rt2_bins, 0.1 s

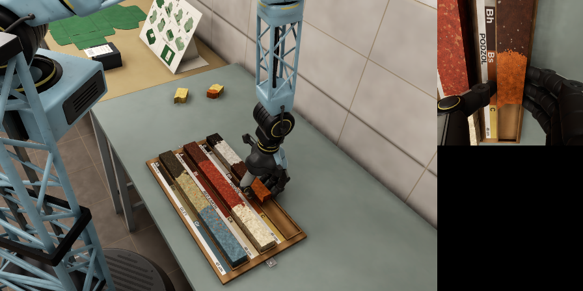R 304 -495 44, 1 1 -100, 77 -64 0, 43, tips 0 -34 176, 30 32 178, 0 32 178, -30 32 178. Base. Camera -418 -575 889, 70 21 -69, 33 -94 4

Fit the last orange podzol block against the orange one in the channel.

0 128 128 131 128 128 128 172 128 125 128 128 130 128 128 130 128 128 131 128 128 128 128
